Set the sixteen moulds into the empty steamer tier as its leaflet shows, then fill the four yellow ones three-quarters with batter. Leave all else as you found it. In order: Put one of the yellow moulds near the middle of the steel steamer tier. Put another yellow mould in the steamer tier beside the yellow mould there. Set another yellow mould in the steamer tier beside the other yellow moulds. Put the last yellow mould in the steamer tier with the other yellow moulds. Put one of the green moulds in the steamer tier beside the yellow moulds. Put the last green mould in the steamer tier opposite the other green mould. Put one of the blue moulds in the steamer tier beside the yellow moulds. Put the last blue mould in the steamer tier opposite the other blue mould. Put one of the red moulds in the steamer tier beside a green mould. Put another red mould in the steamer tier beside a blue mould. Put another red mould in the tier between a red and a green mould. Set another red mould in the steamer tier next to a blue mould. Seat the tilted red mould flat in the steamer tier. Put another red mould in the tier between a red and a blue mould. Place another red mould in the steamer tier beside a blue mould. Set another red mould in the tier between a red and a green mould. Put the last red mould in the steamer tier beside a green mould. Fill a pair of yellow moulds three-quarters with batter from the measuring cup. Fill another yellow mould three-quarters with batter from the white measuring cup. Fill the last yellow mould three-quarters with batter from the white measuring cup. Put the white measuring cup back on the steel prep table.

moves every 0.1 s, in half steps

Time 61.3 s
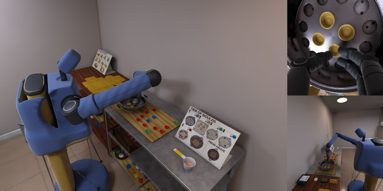C532 R476755623478597510590524463010t500483676i515516678m485515678e514629514

R504406480498508500500
R515420452500512500500e498454430
R527446424500518500500
R534478405500520502500
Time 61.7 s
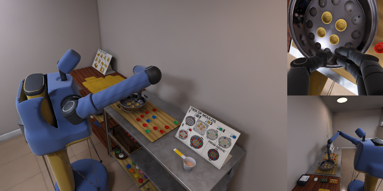C532 R480738613479597512586524454010t500483676i515516678m485515678e513619499

R537498400500522502500
R537504400498522500500
R535504401498522500500e508512393
R533502401498522500500e503510390
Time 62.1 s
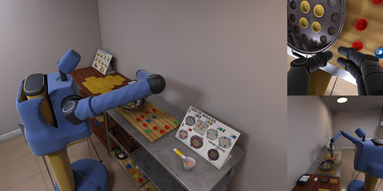C532 R488739591481597516577525441010t500483676i515516678m485515678e516621474

R535502399498524500500e498514385
R536502397498524500500e494518384
R537504400498524500500e489520385
R537504400498524500500e485522386
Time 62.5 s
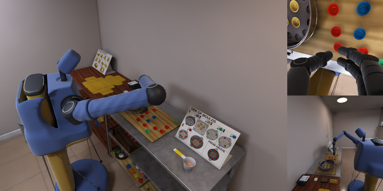C532 R497740568484597519565525428010t500483676i515516678m485515678e514624448

R535504401498524500500e479522386
R535504399498524500500e474526387
R535508399498522500500e470530389
R537514402498520500500e469536394
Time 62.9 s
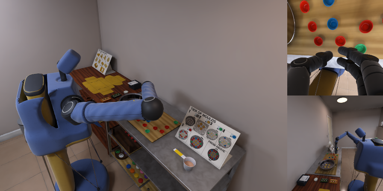C532 R505742546488597521550525417010t500483676i515516678m485515678e508630423

R533526411498518500500e471542409
R528538422498518500500e476544425
R519546445498514500500e485540447
R509544471498510500500
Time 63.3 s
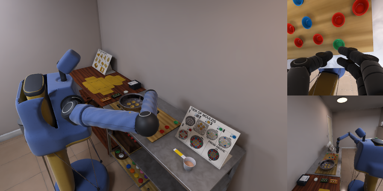C532 R511750529490597523540525412010t500483676i515516678m485515678e503639407

R502532490
R498512498
hold
hold
